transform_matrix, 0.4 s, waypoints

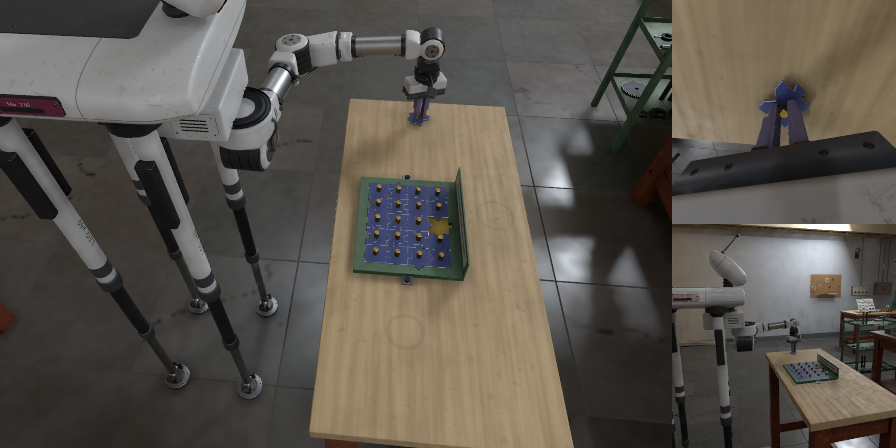R 651 389 23, 0 0 -100, -94 -34 0, 11. Base. Camera 510 -759 916, -6 62 -78, 100 9 0
matrix: 0.344 -0.939 -0.004 0.651 -0.939 -0.344 0.001 0.389 -0.002 0.003 -1.000 0.023; gripper: 0.011
base: 0.000 0.000 0.000

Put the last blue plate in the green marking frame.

matrix: 0.561 -0.828 -0.003 0.656 -0.828 -0.561 0.000 0.343 -0.002 0.002 -1.000 0.067; gripper: 0.000
